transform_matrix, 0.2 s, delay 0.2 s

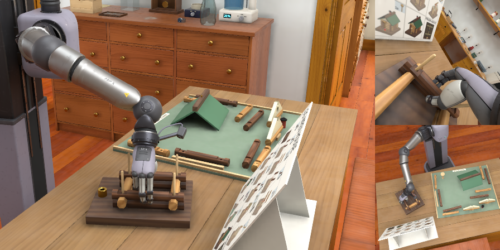R 513 -553 59, 1 0 -100, 9 -100 1, 27, tips 12 19 105, 20 59 106, 5 59 105, -8 35 50. Base. Camera 761 -1505 643, -15 91 -38, 99 17 2
matrix: 0.996 0.093 0.010 0.513 0.093 -0.996 -0.005 -0.553 0.010 0.006 -1.000 0.059; gripper: 0.027; thumb: 0.012 0.019 0.105; index: 0.020 0.059 0.106; middle: 0.005 0.059 0.105; ring: -0.008 0.035 0.050
base: 0.000 0.000 0.000

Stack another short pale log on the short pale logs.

matrix: 0.996 0.093 0.010 0.513 0.093 -0.996 -0.005 -0.553 0.010 0.006 -1.000 0.068; index: 0.020 0.060 0.106; ring: -0.008 0.034 0.055
